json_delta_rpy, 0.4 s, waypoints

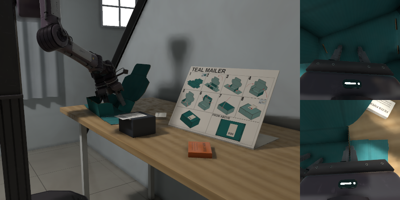R 411 -149 68, 43 -1 -90, -3 -100 0, 3. L 388 12 17, 23 -11 -97, -44 -90 0, 50. Base. Camera -144 -1470 329, 47 87 -17, 88 -48 0

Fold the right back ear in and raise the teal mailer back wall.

{"right": {"position": {"x": -23.0, "y": 3.7, "z": -33.8}, "rotation": {"roll": -0.2, "pitch": 1.4, "yaw": 1.2}, "grip": 0.00}, "left": {"position": {"x": 1.5, "y": 3.3, "z": -12.6}, "rotation": {"roll": -0.2, "pitch": -0.1, "yaw": 0.8}}, "base": {"forward": -0.2, "left": 0.0, "turn_left": 0.0}}
